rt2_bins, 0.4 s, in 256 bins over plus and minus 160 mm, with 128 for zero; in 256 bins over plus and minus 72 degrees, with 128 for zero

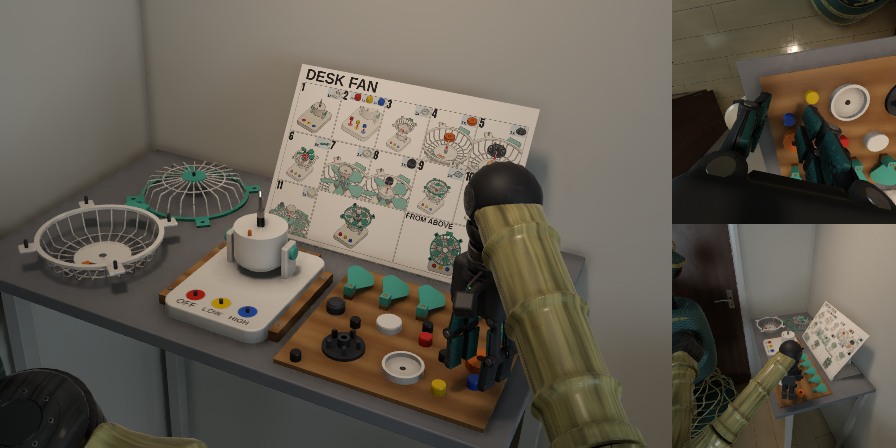R 457 -587 889, -1 0 -100, 57 82 0, 43. Camera -397 -620 1543, 84 22 -49, 28 -96 4

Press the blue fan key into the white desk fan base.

0 131 123 130 128 127 71 156
